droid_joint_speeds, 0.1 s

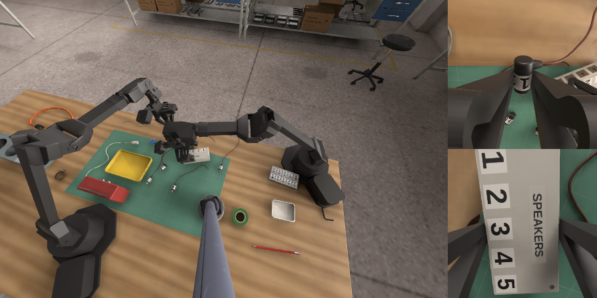R joints 69 53 44 -2 96 -12, 253 21 29, -4 -22 -97, -99 15 1, 56. L joints 43 38 59 16 89 -168, 395 83 97, -27 -14 -95, -46 -85 25, 14. Camera -97 -20 649, 47 -15 -87, -31 -95 0

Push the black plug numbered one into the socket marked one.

[0.00, 0.05, 0.00, 0.00, 0.00, 0.00, 0.00, 0.00, 0.00, 0.00, 0.00, 0.00, 0.00, 0.95]
